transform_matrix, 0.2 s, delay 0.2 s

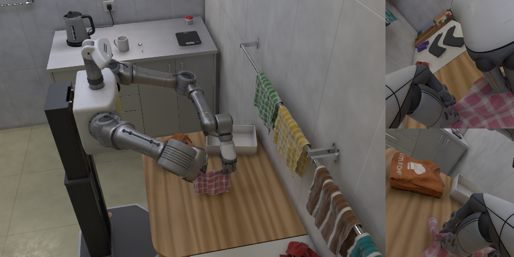R 446 -196 132, 0 0 -100, 38 92 0, 0, tips 17 42 134, 27 55 135, 5 56 136, -11 52 132. L 573 -211 131, 0 0 -100, -4 100 0, 0, tips 17 -39 135, 25 -55 136, 6 -53 136, -11 -51 131. Base. Camera 240 -1406 1400, 12 76 -63, 98 -18 -3
right matrix: -0.924 0.381 -0.004 0.446 0.381 0.924 0.001 -0.196 0.004 0.000 -1.000 0.132; gripper: 0.000; thumb: 0.017 0.042 0.134; index: 0.027 0.055 0.135; middle: 0.005 0.056 0.136; ring: -0.011 0.052 0.132
left matrix: -0.999 -0.045 0.000 0.573 -0.045 0.999 0.000 -0.211 0.000 0.000 -1.000 0.131; gripper: 0.000; thumb: 0.017 -0.039 0.135; index: 0.025 -0.055 0.136; middle: 0.006 -0.053 0.136; ring: -0.011 -0.051 0.131
base: 0.000 0.000 0.000

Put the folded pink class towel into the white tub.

right matrix: -0.921 0.389 -0.005 0.460 0.389 0.921 0.002 -0.174 0.005 0.000 -1.000 0.142; thumb: 0.021 0.076 0.117; index: 0.020 0.037 0.126; middle: 0.005 0.044 0.130
left matrix: -0.999 -0.036 0.000 0.588 -0.036 0.999 0.001 -0.190 0.000 0.001 -1.000 0.143; thumb: 0.022 -0.075 0.118; index: 0.020 -0.035 0.127; middle: 0.005 -0.042 0.130; ring: -0.011 -0.052 0.131
